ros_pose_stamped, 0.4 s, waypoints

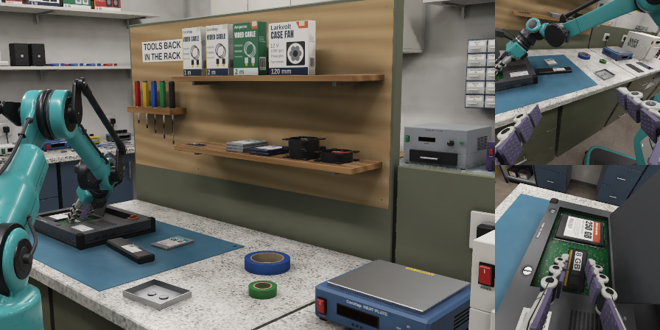R 834 -72 53, 53 53 -66, 70 -71 0, 29. L 442 111 200, 16 -93 -33, -89 -28 36, 116. Camera -830 -598 471, 99 1 -16, 1 -100 -1
right_pose: {position: {x: 0.8338, y: -0.0723, z: 0.0533}, orientation: {x: -0.843, y: -0.347, z: -0.381, w: 0.158}}
right_gripper: {position: 0.0285}
left_pose: {position: {x: 0.4418, y: 0.1112, z: 0.1998}, orientation: {x: 0.712, y: -0.396, z: 0.361, w: 0.454}}
left_gripper: {position: 0.1160}

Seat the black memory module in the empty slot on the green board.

right_pose: {position: {x: 0.8336, y: -0.0720, z: 0.0532}, orientation: {x: -0.843, y: -0.346, z: -0.381, w: 0.158}}
right_gripper: {position: 0.0387}
left_pose: {position: {x: 0.4416, y: 0.1104, z: 0.2001}, orientation: {x: 0.712, y: -0.396, z: 0.361, w: 0.453}}
